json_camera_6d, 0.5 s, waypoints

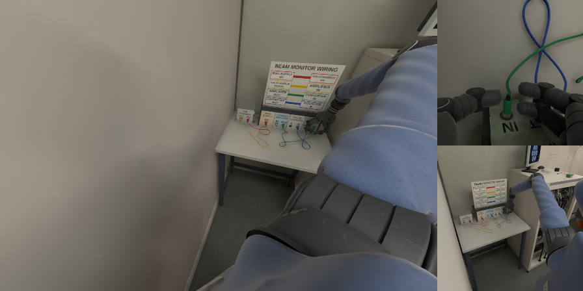R 687 -98 1063, -23 69 69, -93 -36 4, 21, tips 0 -23 159, 15 21 160, -15 21 160. Base. Head -39 40. Camera 662, -1 -76 -65
{"arm": {"position": [0.687, -0.098, 1.063], "rotation": [-0.275, 0.636, -0.721, -0.934, -0.355, 0.043], "gripper": 0.021, "thumb": [0.000, -0.023, 0.159], "index": [0.015, 0.021, 0.160], "middle": [-0.015, 0.021, 0.160]}, "base": [0.000, 0.000, 0.000], "head": [-0.672, 0.700]}

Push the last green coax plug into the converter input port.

{"arm": {"position": [0.685, -0.103, 1.052], "rotation": [-0.275, 0.636, -0.721, -0.939, -0.340, 0.059], "gripper": 0.022, "thumb": [0.000, -0.023, 0.159], "index": [0.015, 0.021, 0.160], "middle": [-0.015, 0.023, 0.160]}, "base": [0.000, 0.000, 0.000], "head": [-0.672, 0.700]}
